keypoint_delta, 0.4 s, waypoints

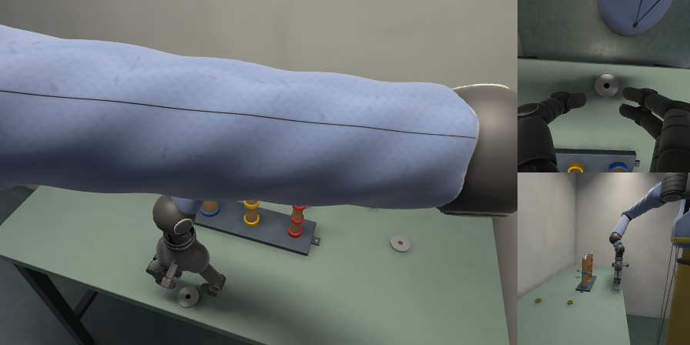R -141 802 434, -1 100 1, -95 -1 31, 52, tips 0 -38 162, 15 37 164, -15 36 164. Base. Camera 859, 2 71 71, 100 -2 0

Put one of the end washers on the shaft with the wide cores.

R495512493494501500503500497i500500500m500500500 B500500501
